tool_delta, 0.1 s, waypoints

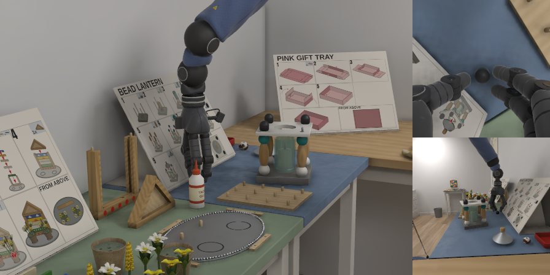R -38 497 1729, 0 100 0, 35 0 -94, 30, tips 0 -27 176, 15 26 178, -15 26 178. Base. Camera 538, 0 23 97, 100 2 0

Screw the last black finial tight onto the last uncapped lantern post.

R499499516500500501501t500501500i500500500m500501500 B500500500
